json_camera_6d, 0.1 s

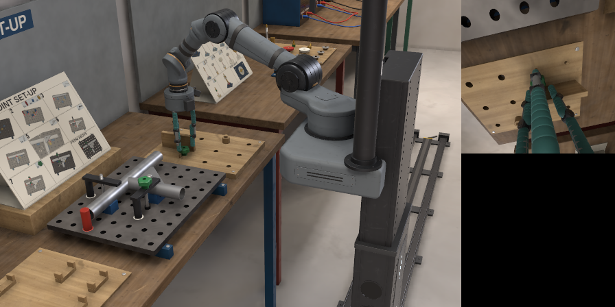R -165 -36 2035, 4 89 45, -99 9 -9, 49. Base. Camera 917, -4 -89 -45
{"arm": {"position": [-0.165, -0.036, 2.035], "rotation": [0.115, 0.439, -0.891, -0.993, 0.087, -0.085], "gripper": 0.049}, "base": [0.000, 0.000, 0.000]}

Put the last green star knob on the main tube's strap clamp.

{"arm": {"position": [-0.165, -0.026, 2.040], "rotation": [0.115, 0.441, -0.890, -0.993, 0.084, -0.087], "gripper": 0.049}, "base": [0.000, 0.000, 0.000]}
